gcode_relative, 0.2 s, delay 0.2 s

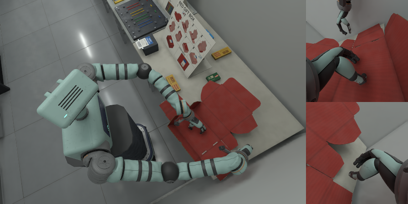R 729 -343 911, 14 4 -99, 97 20 15, 22, tips 13 23 104, 18 57 105, 4 57 105. L 557 -165 866, -4 -26 -96, -78 62 -13, 45, tips 13 -10 101, 18 -67 105, 3 -68 106. Base. Camera 350 -337 1859, 1 40 -92, 95 -29 -11

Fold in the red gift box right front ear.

T1 G91 G1 X0.8 Y-1.2 Z-19.8 A-0.2 B-0.5 C-0.6 S3.5
T1 M100 (thumb) 1.2 11.6 -4.1
T1 M100 (index) 0.0 -7.7 -3.2
T1 M100 (middle) 0.0 -3.1 -2.2
T2 G91 G1 X0.0 Y0.0 Z0.0 A0.0 B0.0 C0.0 S55.8
